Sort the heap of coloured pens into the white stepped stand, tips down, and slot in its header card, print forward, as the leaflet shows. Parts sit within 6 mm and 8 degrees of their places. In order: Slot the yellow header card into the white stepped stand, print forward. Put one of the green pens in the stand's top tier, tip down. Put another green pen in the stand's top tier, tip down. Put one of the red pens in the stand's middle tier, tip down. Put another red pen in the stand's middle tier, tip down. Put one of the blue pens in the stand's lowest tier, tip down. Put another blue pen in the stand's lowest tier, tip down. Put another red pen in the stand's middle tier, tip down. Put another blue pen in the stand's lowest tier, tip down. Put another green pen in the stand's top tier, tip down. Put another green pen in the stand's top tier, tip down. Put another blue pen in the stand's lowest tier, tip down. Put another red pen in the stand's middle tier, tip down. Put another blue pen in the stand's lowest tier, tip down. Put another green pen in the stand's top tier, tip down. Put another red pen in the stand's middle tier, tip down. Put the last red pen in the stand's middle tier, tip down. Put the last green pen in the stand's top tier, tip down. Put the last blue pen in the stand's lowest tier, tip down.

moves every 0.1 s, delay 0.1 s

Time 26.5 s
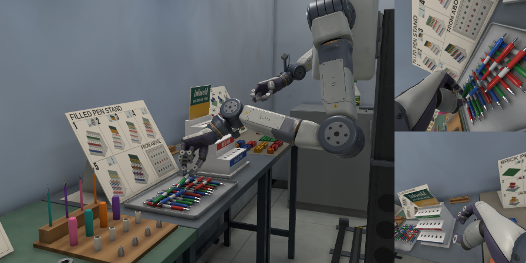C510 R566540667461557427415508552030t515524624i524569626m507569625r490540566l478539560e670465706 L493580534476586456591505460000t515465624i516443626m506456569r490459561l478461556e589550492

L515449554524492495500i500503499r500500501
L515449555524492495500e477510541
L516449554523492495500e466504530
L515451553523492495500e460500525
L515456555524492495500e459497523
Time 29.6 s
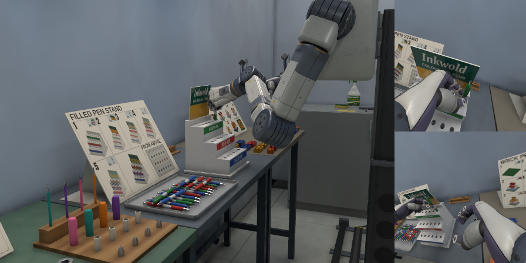C510 R566540667461557427415508552030t515524624i524569626m507569625r490540566l478539560e670465706 L517547635489567574599503513000t515465624i516443626m506456570r490459562l478461556e553550527

L500507500t500501500i500499500
Lt501503500i500497500
Lt500504500i499496500
hold
Lt500501500i499497500m500500502r500500502l500500502
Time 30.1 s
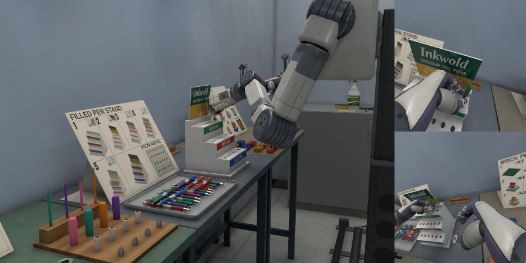C510 R566540667461557427415508552030t515524624i524569626m507569625r490540566l478539560e670465706 L517550635488567573599503513004t515468624i516441626m506456570r490459562l478461556e554550526

hold
L501498497m500500502r500500502
L501495494i500499500m500500502r500500502l501500502
L501492485500502498500
L499491473500504496500m500500502r500501501
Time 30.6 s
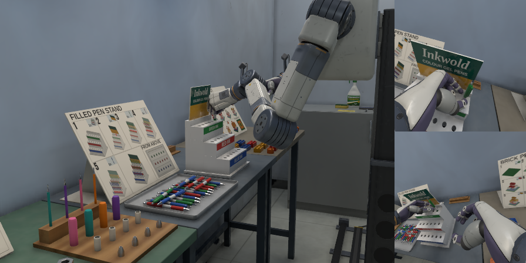C510 R566540667461557427415508552030t515524624i524569626m507569625r490540566l478539560e670465706 L517549634489567573599503513006t515469624i515438626m506456573r490459565l478461558e554550525

L495492458499507493500r500501501e487489455
L493496446499510489500e483480437
L489500436499513486500e481468422
L488505431499516484500e483455413
L485509431498516485500
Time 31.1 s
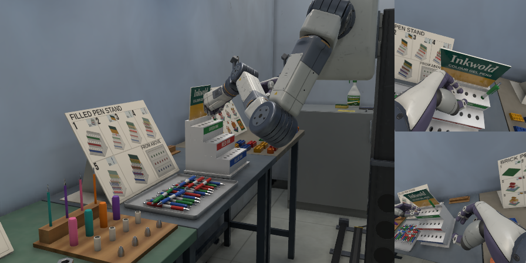C510 R566540667461557427415508552030t515524624i524569626m507569625r490540566l478539560e670465706 L515547610511568572599487497007t515469624i515437626m507456574r490460566l479461559e548543502

L482512433498515488500
L476518436497512494500
L472524439496509500500
L469529442496507505500
L468531445496506508500
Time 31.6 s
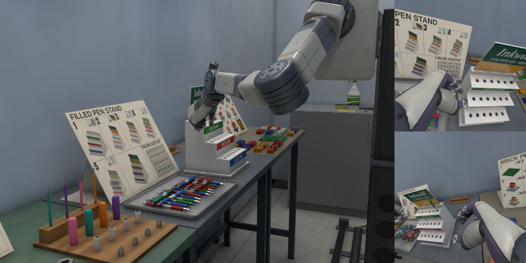C510 R566540667461557427415508552030t515524624i524569626m507569625r490540566l478539560e670465706 L505556579533569564594475478007t515469624i515437626m507456574r490460566l479461559e545517468

L467533446495505510500
L467534446495505511500
L467534445495505511500
L467533445495505511500
L468533446494505510500
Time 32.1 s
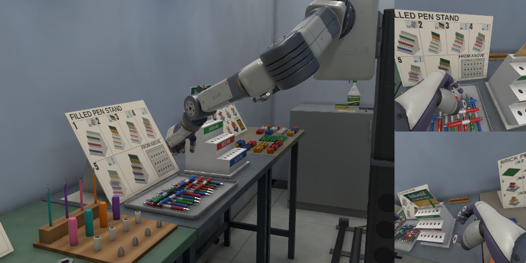C510 R566540667461557427415508552030t515524624i524569626m507569625r490540566l478539560e670465706 L489572552526579556595489471007t515469624i515437626m507456574r490460566l479461559e547502458

L469533448495505510500
L473532453495505508500
L479528461496504506500
L485522471497503504500
L491515481498502503500
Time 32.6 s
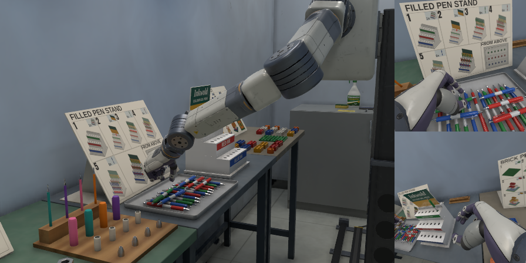C510 R566540667461557427415508552030t515524624i524569626m507569625r490540566l478539560e670465706 L475587529519586548593499464007t515469624i515437626m507456574r490460566l479461559e550507459

L496508490
hold
L500501499
hold
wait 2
L500506501
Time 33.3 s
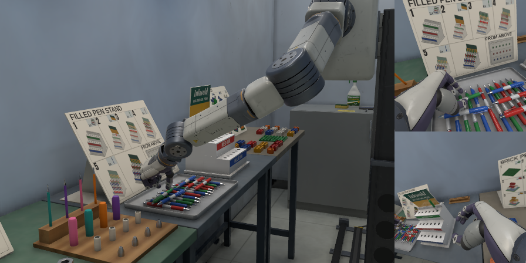C510 R566540667461557427415508552030t515524624i524569626m507569625r490540566l478539560e670465706 L473590525518587547593500463007t515469624i515437626m507456574r490460566l479461559e551511460

L500512501500501500500
L501515501
L500513500t500495500i501506500
L500510500
L500507500i501507500
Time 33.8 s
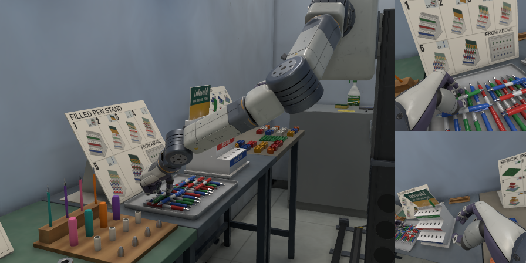C510 R566540667461557427415508552030t515524624i524569626m507569625r490540566l478539560e670465706 L473596525519587546593500462003t515466624i516440626m506456574r490460566l479461559e551515463

Li501507499
Lt500497499i500505498m500500499r500500499
Lt500495499m500500497r500500497l500500498
Lt500495498
Lm500500497r500500497l500500497
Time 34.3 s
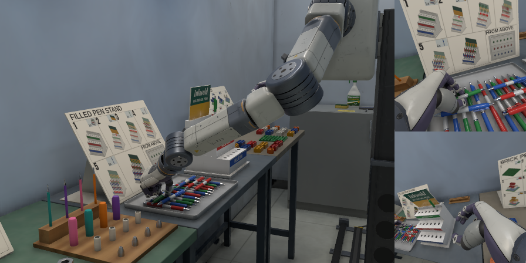C510 R566540667461557427415508552030t515524624i524569626m507569625r490540566l478539560e670465706 L473597525519587546593500462001t515466625i516443625m507456573r490460564l479461558e552517463

Lm500500497r500499498
hold
hold
L500496500t500497499m500500499r500499499l500499499
L501490502500501501500i501503499
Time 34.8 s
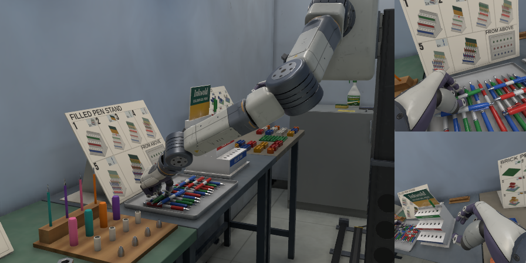C510 R566540667461557427415508552030t515524624i524569626m507569625r490540566l478539560e670465706 L473597525519587546593500462001t515465624i516443626m507456569r490459562l479461556e552517463

L503480507500504505500t500498500m500500501l501500500e500485490
L506471515500509510500i500502500r500500501
L511463525500515516500l500501501
L515458534500520521500m500500501r500501502l500500501
L518456540500524525500l500500501
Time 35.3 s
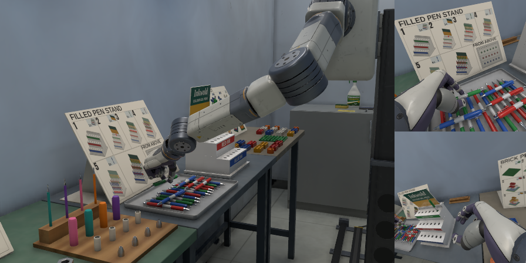C510 R566540667461557427415508552030t515524624i524569626m507569625r490540566l478539560e670465706 L476584532511589544585514449001t515466625i516443626m507456570r490459562l479461556e552511459

L519456543501526527500m500500501l500500501
L519457544501527528500t501498499
L519457545501527528500e504510504
L519457544500527528500m500500501e500510506
L519457544501527529500i500502499l501500501e497512509
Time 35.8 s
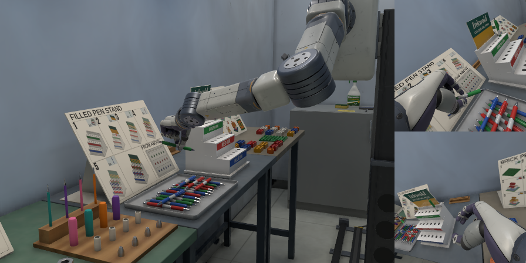C510 R566540667461557427415508552030t515524624i524569626m507569625r490540566l478539560e670465706 L485563553488589544541545421001t515466624i516443626m507456571r490460563l478461557e556512458

L520460545501527529500t500498500e494516513
L521462546501527528500r500500501
L522468549500527528500
L523473553500527528500
L525481558500528528500
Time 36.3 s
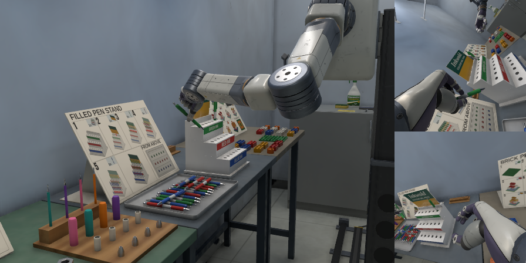C510 R566540667461557427415508552030t515524624i524569626m507569625r490540566l478539560e670465706 L494544576469578554478550416002t515466625i516443626m507456572r491460564l479461558e552518464

L526487561501527528500
L527490563501527529500
L527491563501527528500
L526492562500526527500
L523495559500524525500
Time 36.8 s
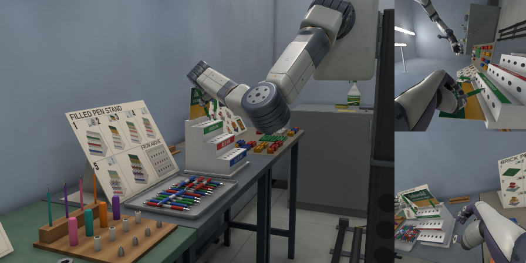C510 R566540667461557427415508552030t515524624i524569626m507569625r490540566l478539560e670465706 L507537607464561571424526440002t515466625i516443626m507456572r491460564l479461558e540530486

L518499550500520521500
L513502541501516516500
L507504527501510510500
L504504516500505506500
L501503506500502502500
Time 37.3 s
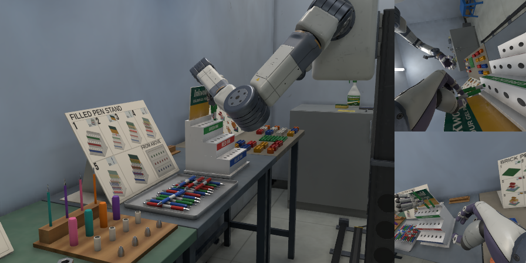C510 R566540667461557427415508552030t515524624i524569626m507569625r490540566l478539560e670465706 L514537628469550581407501463001t515466625i516443626m507456572r491460564l479461558e532533508

hold
hold
hold
L501503500500500501500
L501507499499501503500
L501512499
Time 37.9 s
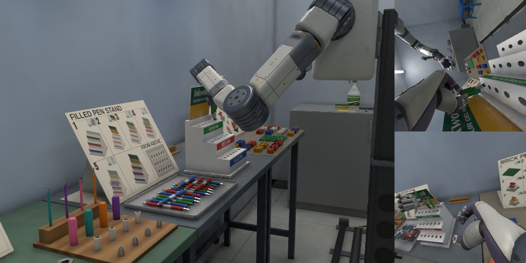C510 R566540667461557427415508552030t515524624i524569626m507569625r490540566l478539560e670465706 L514538629469550581407500464001t515466625i516443626m507456572r491460564l479461558e531533510

L500517499
L500523501498500499500
L499527502497500498500
L499525502497500499500
L500519500i500501500
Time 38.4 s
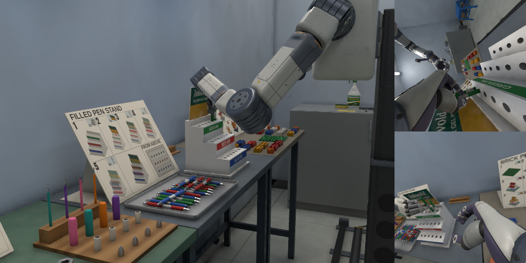C510 R566540667461557427415508552030t515524624i524569626m507569625r490540566l478539560e670465706 L514547629469552580406498465001t515466625i516443626m507456572r491460564l479461558e533535510

L500511499t500499500
L500506499t500501500i500499500
Lt500504500i500497500
Lt500504500i499496500
Li499495500
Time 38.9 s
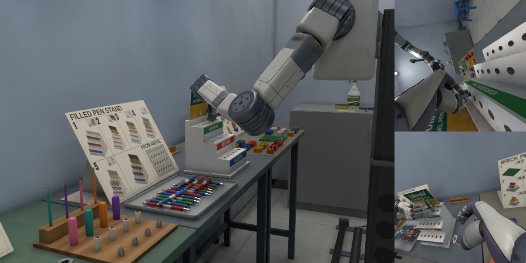C510 R566540667461557427415508552030t515524624i524569626m507569625r490540566l478539560e670465706 L514553629469553579406498465003t515467625i516442626m507456572r491460564l479461558e535536510

Lt500500499m500500501r500500501l500500501
L500500500t500499500i500498500m500500502
L501499498r500500501
L502496495l500500501
L503492488500498498500r500500501
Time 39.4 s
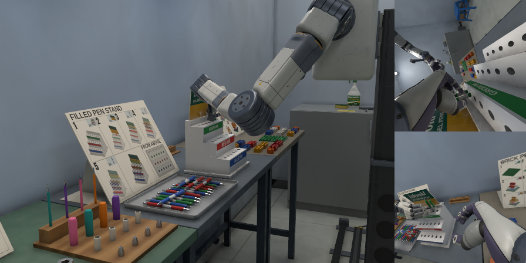C510 R566540667461557427415508552030t515524624i524569626m507569625r490540566l478539560e670465706 L515553628469553579406498465007t515469625i515437626m507456574r491460565l479461559e535536510

L504490479500495494500e503495476
L503492470500489489500
L501496462500484483500
L499500458500479478500
L497504456500475475500
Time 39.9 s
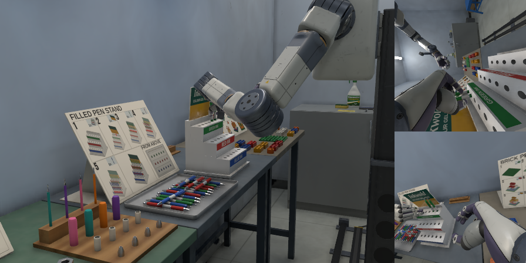C510 R566540667461557427415508552030t515524624i524569626m507569625r490540566l478539560e670465706 L515550615466559574414513450007t515469625i515437626m507456574r491460566l479461560e538535498

L496507456500473473500
L495508456500473472500
L494510457500473472500
L492513459500473472500
L492517462499473472500
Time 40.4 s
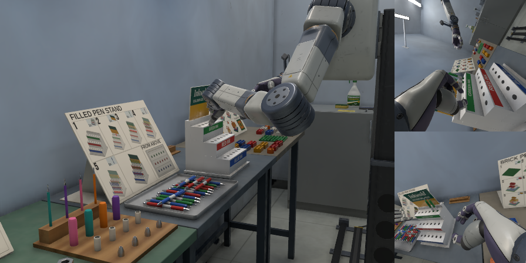C510 R566540667461557427415508552030t515524624i524569626m507569625r490540566l478539560e670465706 L513554593468575557458543420007t515469625i515437626m507456574r491460566l479461560e551530476

L491521466499473472500
L490525468499473472500
L489527469500473472500
L489528469500473472500
L489528469499473472500
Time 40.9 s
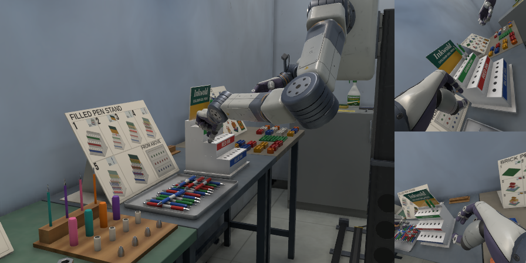C510 R566540667461557427415508552030t515524624i524569626m507569625r490540566l478539560e670465706 L509566576484588545520548415007t515469625i515437626m507456574r491460566l479461560e560524464

L489529469499473472500
L489529468499473472500
L489529468499473472500
L489529468499474473500e521515508
L491528470499477476500
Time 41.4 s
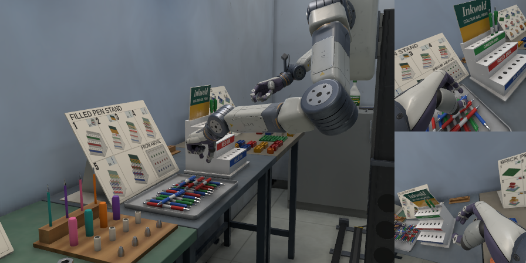C510 R566540667461557427415508552030t515524624i524569626m507569625r490540566l478539560e670465706 L504580560508590542573524436007t515469625i515437626m507456574r491460566l479461560e571528464

L493526472499480480500
L494520478499486486500
L496514485500491491500
L498508492500495495500
L499504496
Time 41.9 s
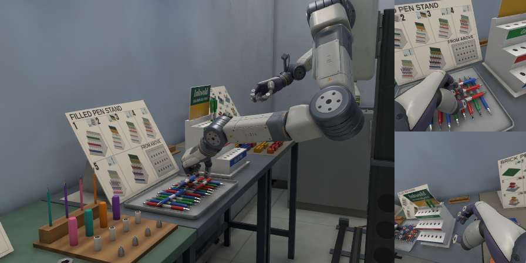C510 R566540667461557427415508552030t515524624i524569626m507569625r490540566l478539560e670465706 L502590549520587546591501458007t515469625i515437626m507456574r491460566l479461560e576531466

L500501499
hold
hold
L500506501500502500500
L500511501500504500500
L499514501
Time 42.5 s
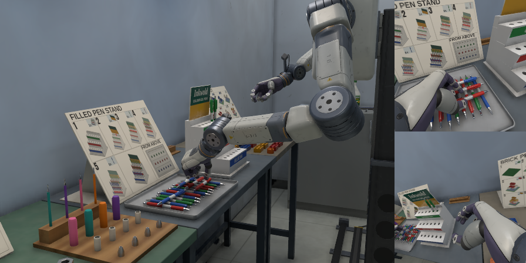C510 R566540667461557427415508552030t515524624i524569626m507569625r490540566l478539560e670465706 L502591549521587545591500458007t515469625i515437626m507456574r491460566l479461560e576532466

L499513501t500494500i500507500
L500511500
L500506500t500494500i501507500
L500503499t500498499i501506499
Lt500495498i501507498m500500499r499500499l500500499
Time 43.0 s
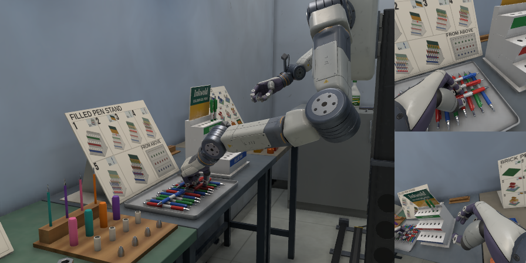C510 R566540667461557427415508552030t515524624i524569626m507569625r490540566l478539560e670465706 L501596549522587545590500456001t515465625i516442627m507456574r491460566l479461560e575533468

Lm500500497r499500497l500500497
hold
Li501505498m500500497r500500497
Lm500500497r500499498l500499498
hold
